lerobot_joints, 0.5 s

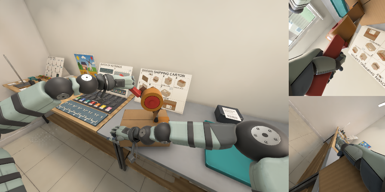R joints 116 2 70 102 15 8 -60, 403 226 48, 10 35 -93, 23 90 37, 0, tips 54 80 67, 19 68 88, 4 71 93, -11 68 89. L joints 145 65 67 112 26 -6 -148, 555 196 315, 99 -3 -15, 3 100 4, 0, tips 43 -55 84, 15 -37 100, 5 -21 67, -5 -18 64. Torso joints 519. Base. Head 15 31. Camera 140 25 496, 83 22 -51, 26 -97 0
{"right_j1.pos": 115.7, "right_j2.pos": 2.2, "right_j3.pos": 70.2, "right_j4.pos": 101.6, "right_j5.pos": 14.8, "right_j6.pos": 8.0, "right_j7.pos": -59.6, "right_grip.pos": 0, "right_thumb_x.pos": 54.0, "right_thumb_y.pos": 80.0, "right_thumb_z.pos": 66.6, "right_index_x.pos": 19.5, "right_index_y.pos": 67.7, "right_index_z.pos": 88.4, "right_middle_x.pos": 4.3, "right_middle_y.pos": 70.8, "right_middle_z.pos": 93.2, "right_ring_x.pos": -11.1, "right_ring_y.pos": 67.7, "right_ring_z.pos": 88.7, "left_j1.pos": 144.9, "left_j2.pos": 65.0, "left_j3.pos": 67.2, "left_j4.pos": 111.7, "left_j5.pos": 26.5, "left_j6.pos": -6.0, "left_j7.pos": -147.8, "left_grip.pos": 0, "left_thumb_x.pos": 43.4, "left_thumb_y.pos": -55.3, "left_thumb_z.pos": 83.5, "left_index_x.pos": 15.5, "left_index_y.pos": -36.9, "left_index_z.pos": 100.2, "left_middle_x.pos": 4.7, "left_middle_y.pos": -20.8, "left_middle_z.pos": 66.8, "left_ring_x.pos": -4.9, "left_ring_y.pos": -18.1, "left_ring_z.pos": 64.4, "t1.pos": 518.7, "forward.pos": 0.0, "left.pos": 0.0, "turn_left.pos": 0.0, "pan.pos": 14.9, "tilt.pos": 30.8}

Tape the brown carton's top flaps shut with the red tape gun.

{"right_j1.pos": 115.5, "right_j2.pos": 2.3, "right_j3.pos": 70.1, "right_j4.pos": 101.7, "right_j5.pos": 14.9, "right_j6.pos": 8.0, "right_j7.pos": -59.4, "right_grip.pos": 0, "right_thumb_x.pos": 54.0, "right_thumb_y.pos": 80.0, "right_thumb_z.pos": 66.6, "right_index_x.pos": 19.5, "right_index_y.pos": 67.6, "right_index_z.pos": 88.3, "right_middle_x.pos": 4.3, "right_middle_y.pos": 71.1, "right_middle_z.pos": 93.6, "right_ring_x.pos": -11.1, "right_ring_y.pos": 63.7, "right_ring_z.pos": 88.7, "left_j1.pos": 146.2, "left_j2.pos": 75.2, "left_j3.pos": 65.2, "left_j4.pos": 112.7, "left_j5.pos": 26.6, "left_j6.pos": -11.6, "left_j7.pos": -153.3, "left_grip.pos": 1, "left_thumb_x.pos": 40.6, "left_thumb_y.pos": -64.2, "left_thumb_z.pos": 75.7, "left_index_x.pos": 15.9, "left_index_y.pos": -33.5, "left_index_z.pos": 98.7, "left_middle_x.pos": 4.7, "left_middle_y.pos": -20.8, "left_middle_z.pos": 61.7, "left_ring_x.pos": -4.3, "left_ring_y.pos": -17.6, "left_ring_z.pos": 59.4, "t1.pos": 518.4, "forward.pos": 0.0, "left.pos": -0.1, "turn_left.pos": 0.0, "pan.pos": 14.7, "tilt.pos": 31.0}
